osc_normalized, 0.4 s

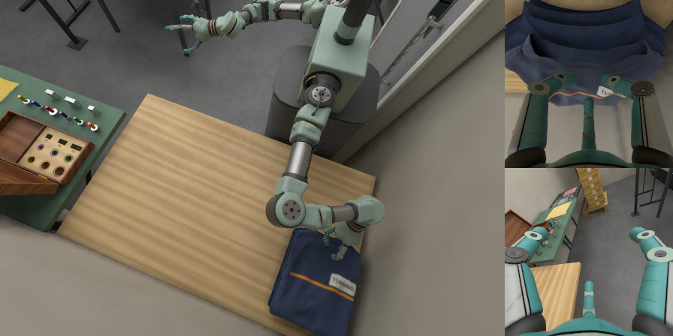R 660 -35 1074, 94 12 -31, -16 -64 -75, 130, tips 0 -73 147, 63 36 147, -63 37 147. L -190 617 920, 4 53 -85, -90 -36 -26, 43, tips 0 30 147, 25 -15 147, -25 -15 147. Base. Camera 144 711 1822, 6 -32 -94, -96 -29 4

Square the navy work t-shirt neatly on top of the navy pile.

[0.000, 0.000, 0.000, 0.000, 0.000, 0.000, -0.83, 0.000, 0.000, 0.000, 0.000, 0.000, 0.000, 0.000, 0.000, 0.000, 0.008, -0.004, -0.113, -0.001, 0.001, -0.015, 0.38, 0.000, 0.000, 0.000, 0.000, 0.000, 0.000, 0.000, 0.000, 0.000, 0.000, 0.000, 0.000]
